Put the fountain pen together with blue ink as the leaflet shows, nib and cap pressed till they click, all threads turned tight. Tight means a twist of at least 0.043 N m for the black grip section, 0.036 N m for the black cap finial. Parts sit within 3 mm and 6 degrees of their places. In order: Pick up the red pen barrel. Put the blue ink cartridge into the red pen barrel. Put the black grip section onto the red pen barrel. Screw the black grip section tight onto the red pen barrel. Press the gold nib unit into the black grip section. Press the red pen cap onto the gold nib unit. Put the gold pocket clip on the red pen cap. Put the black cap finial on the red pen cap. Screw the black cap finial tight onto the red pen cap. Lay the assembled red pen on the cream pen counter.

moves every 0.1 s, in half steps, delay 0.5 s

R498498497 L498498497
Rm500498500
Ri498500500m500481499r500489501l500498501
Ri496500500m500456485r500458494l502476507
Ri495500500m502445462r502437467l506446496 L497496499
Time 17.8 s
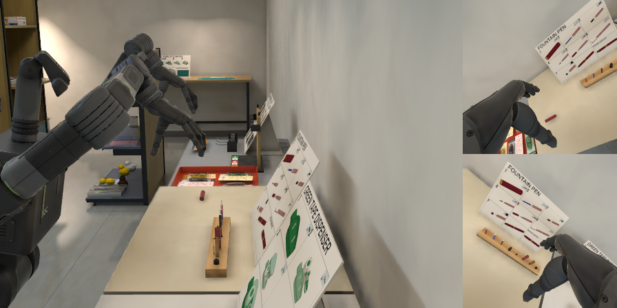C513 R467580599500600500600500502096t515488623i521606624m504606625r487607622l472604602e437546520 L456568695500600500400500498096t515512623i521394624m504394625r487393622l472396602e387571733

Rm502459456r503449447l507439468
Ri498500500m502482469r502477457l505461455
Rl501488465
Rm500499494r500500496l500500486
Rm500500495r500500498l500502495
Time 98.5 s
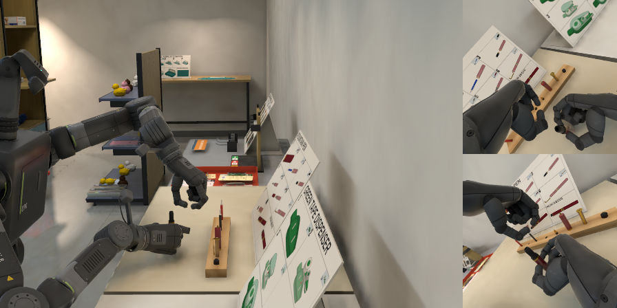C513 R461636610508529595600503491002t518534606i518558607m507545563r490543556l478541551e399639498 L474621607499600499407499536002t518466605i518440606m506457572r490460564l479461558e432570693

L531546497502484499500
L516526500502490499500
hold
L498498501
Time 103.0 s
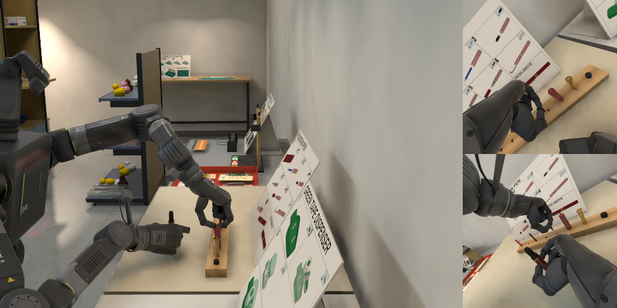C513 R461636610508529595600503491002t517534606i519558607m507545563r490543556l478541551e399640498 L489632605502600499402502518000t517464606i519445608m507455564r490459558l478459552e437576683

L463486504499536498500
L461492505498536497500
L458496504498538497500
L455500504498538497500
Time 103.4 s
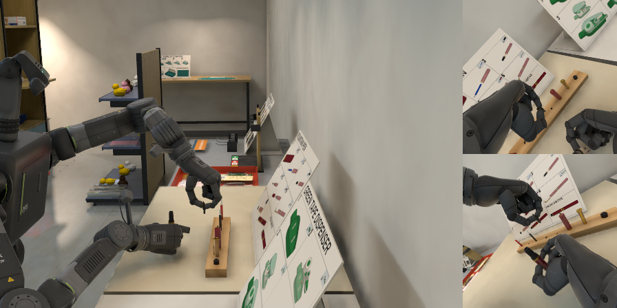C513 R461636610508529595600503491002t517534606i519558607m507545563r490543556l478541551e399640498 L482619606504600497408505539000t517464606i519445608m507455564r490459558l478459552e433571691

L454502505496536498500
L455504507496536498500
L454502505498538497500
L460502503499534498500
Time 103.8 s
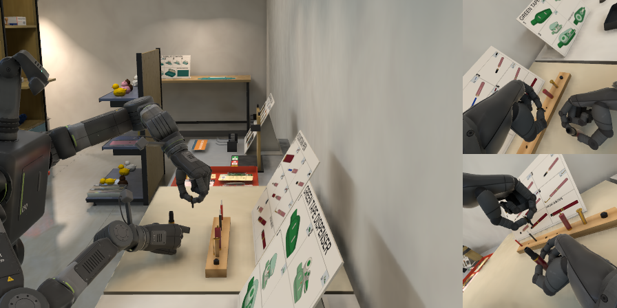C513 R461636610508529595600503491002t517534606i519558607m507545563r490543556l478541551e399640498 L475617606505600495421507561000t517464606i519445608m507455564r490459558l478459552e430571698

L476500503e493502511
L489500502
L497498499500500500500
hold
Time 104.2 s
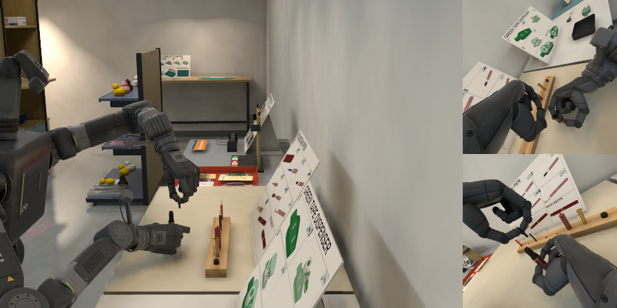C513 R461636610508529595600503491002t517534606i519558607m507545563r490543556l478541551e399640498 L467617607506600492436510577000t517464606i519445608m507455564r490459558l478459552e427575705

hold
L498500501504500502500
L498502501510500508500
L498502501510500508500
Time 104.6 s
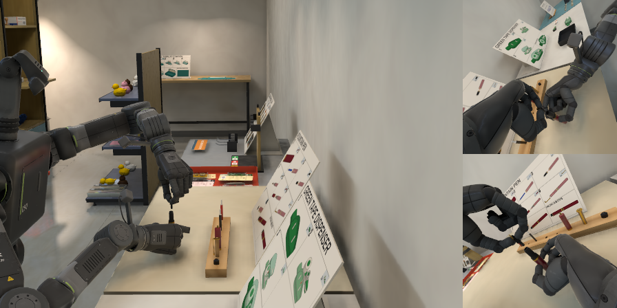C513 R461636610508529595600503491002t517534606i519558607m507545563r490543556l478541551e399640498 L462618607506599491449511585000t517464606i519445608m507455564r490459558l478459552e425576708

hold
hold
L497500499502500499500
hold
L497504499
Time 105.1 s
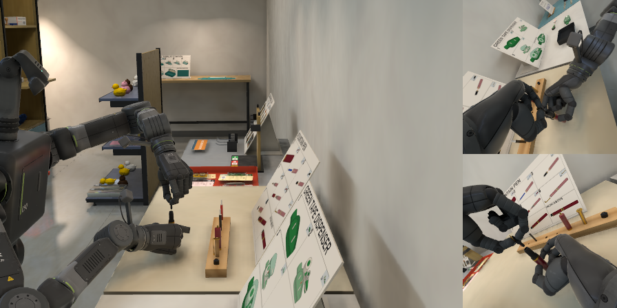C513 R461636610508529595600503491002t517534606i519558607m507545563r490543556l478541551e399640498 L462618608503600494449507586000t517464606i519445608m507455564r490459558l478459552e426575707

L497508499
L498510501
L498508501t501497499i500505497r499499500
hold
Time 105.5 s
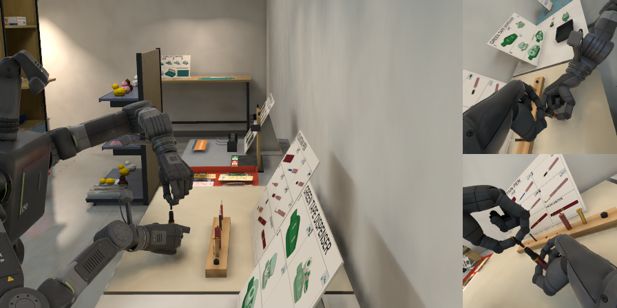C513 R461636610508529595600503491002t517534606i519558607m507545563r490543556l478541551e399640498 L462618608502600496449504586000t517464606i519445608m507455564r490459558l478459552e427575705

hold
hold
Rt503521487 L500504500t501495498i501505497
L500510500t501492496i502508495
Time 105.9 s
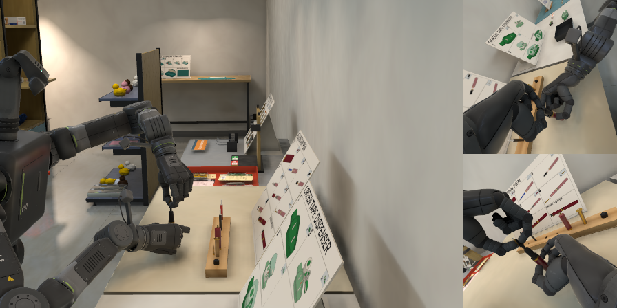C513 R461636610508529595600503491002t517534606i519558607m507545563r490543556l478541551e399640498 L461620607502600497449504586000t517464606i519445608m507455564r490459558l478459552e427575705

L497514499t501490495i502509494r500499499
L497514499i502510494m500500499
L496516500
L498520501r500500499l500500499
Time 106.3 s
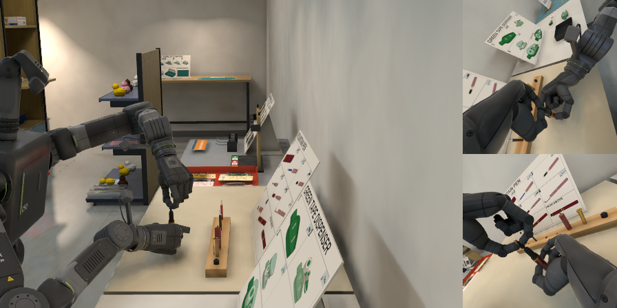C513 R461636610508529595600503491002t517534606i519558607m507545563r490543556l478541551e399640498 L461621608502600497449504586000t518465606i519446608m507455564r490458558l478459552e427576705

L499522503
L499518503
L498510504
L497504502
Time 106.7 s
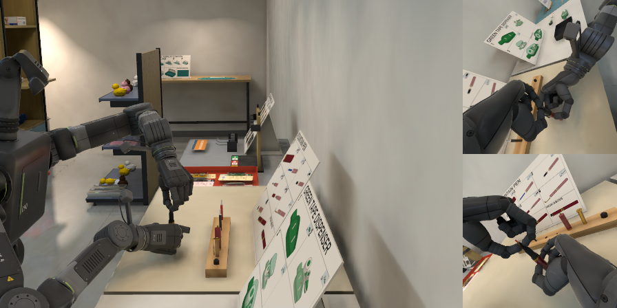C513 R461636610508529595600503491002t518534606i519558607m507545563r490543556l478541551e399640498 L461622607502600496449504586000t518465606i519446608m507455564r490457557l478459552e427577705

L497498502
L497492502
L498492501
L498492501
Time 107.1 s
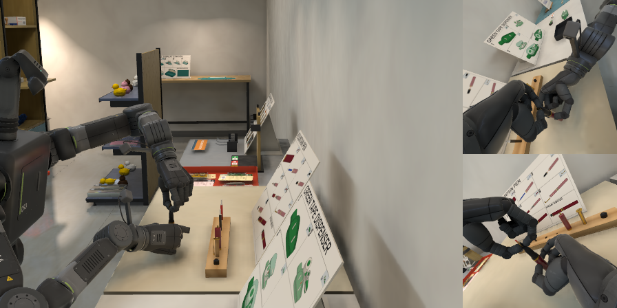C513 R461636610508529595600503491002t518534606i519558607m507545563r490543556l478541551e399640498 L462623607503600496449505586000t518465605i519446607m507455563r490457556l478459551e427577705

hold
hold
Lt501495497i501505497
L497492499t500501500i500500499
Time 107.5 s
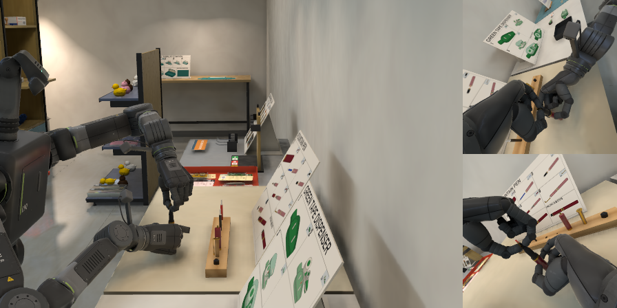C513 R461636610508529595600503491002t518534606i519558607m507545563r490543556l478541551e399640498 L461623607502600497449504586000t518465606i519446608m507455563r490457556l478459551e427577705

Li500499500
L497492499t500502500i500498500
L498496501t500503500i500497500
L500492500t500505500i499493500m500501502r500501502l500501501
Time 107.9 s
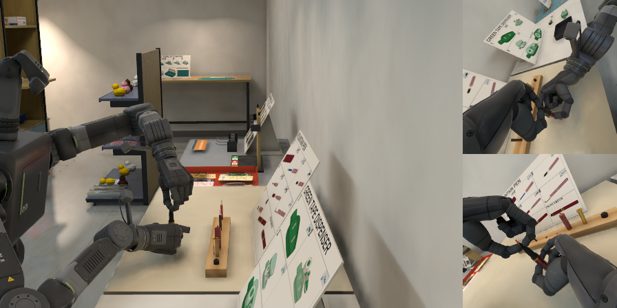C513 R461636610508529595600503491002t518534606i519558607m507545563r490543556l478541551e399640498 L461622608502600497449504586000t517465607i519446608m507455563r490457556l478459551e427577706

L504478500501494502500t500509501i499489500m500501506l501501503
L513464494503486501500t499508500i498489500r500502506l501502506e503470482
L540468480503478501500t500505500m500500506r500501504e513468464
L568486465503472501500t500501499m500500505e525478445
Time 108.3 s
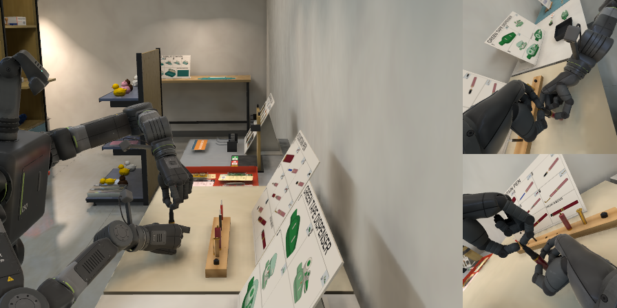C513 R461636610508529595600503491002t518534606i519558607m507545563r490543556l478541551e399640498 L461621607502600497449504586001t517466607i519445608m507455563r490457556l478459551e427576705

L589504457501468502500m500500504r500500502l500500502e533490428
L592510455503468501500m500500503r500500502
L579522461503472501500r500500502l500500502
L566532466502478499500r500500502
